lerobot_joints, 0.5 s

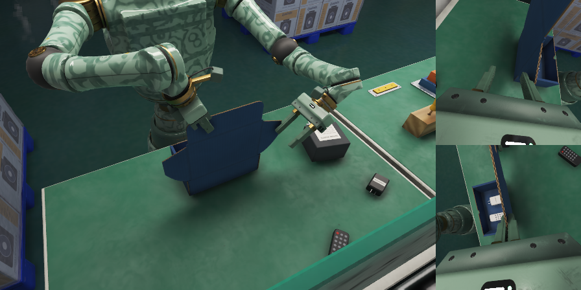R joints 96 24 -77 77 -109 98 -67, 559 -54 1076, -1 42 -91, 100 -1 -1, 2. L joints 62 22 -24 58 122 -115 -36, 605 168 982, 0 -77 -64, -100 0 -1, 54. Torso joints 332. Base. Camera 1015 -239 1536, -62 29 -73, 43 90 -1
{"right_j1.pos": 95.7, "right_j2.pos": 24.5, "right_j3.pos": -77.2, "right_j4.pos": 76.6, "right_j5.pos": -108.7, "right_j6.pos": 98.5, "right_j7.pos": -67.2, "right_grip.pos": 2, "left_j1.pos": 61.8, "left_j2.pos": 22.1, "left_j3.pos": -24.4, "left_j4.pos": 57.7, "left_j5.pos": 122.2, "left_j6.pos": -115.4, "left_j7.pos": -35.7, "left_grip.pos": 49, "t1.pos": 331.7, "forward.pos": 0.0, "left.pos": 0.0, "turn_left.pos": 0.0}

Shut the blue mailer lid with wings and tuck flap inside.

{"right_j1.pos": 95.7, "right_j2.pos": 24.5, "right_j3.pos": -77.2, "right_j4.pos": 76.6, "right_j5.pos": -108.7, "right_j6.pos": 98.5, "right_j7.pos": -67.2, "right_grip.pos": 0, "left_j1.pos": 53.5, "left_j2.pos": 26.6, "left_j3.pos": -24.7, "left_j4.pos": 75.5, "left_j5.pos": 123.3, "left_j6.pos": -112.2, "left_j7.pos": -28.0, "left_grip.pos": 49, "t1.pos": 331.7, "forward.pos": 0.0, "left.pos": 0.0, "turn_left.pos": 0.0}
